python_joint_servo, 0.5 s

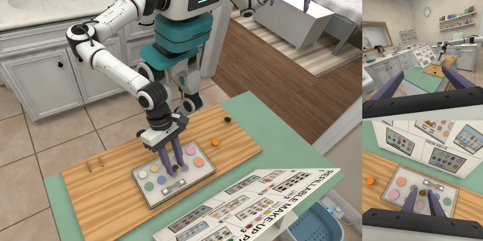R joints 63 76 -65 86 -99 63 7, 546 -508 59, 43 2 -90, 4 -100 0, 36. L joints 5 50 38 125 -62 76 -29, 393 249 338, 49 -85 -19, -87 -49 -2, 128. Torso joints 365. Base. Camera 765 -779 706, -41 50 -76, 68 72 10
right.servo_j([1.097, 1.331, -1.138, 1.505, -1.733, 1.092, 0.123])
right.gripper.move(0.036)
left.servo_j([0.079, 0.874, 0.657, 2.180, -1.084, 1.330, -0.506])
left.gripper.move(0.128)
torso.move(0.365)
base.move(0.000, 0.000, 0.000)

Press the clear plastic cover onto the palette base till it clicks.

right.servo_j([1.156, 1.360, -1.093, 1.544, -1.724, 1.192, 0.150])
right.gripper.move(0.070)
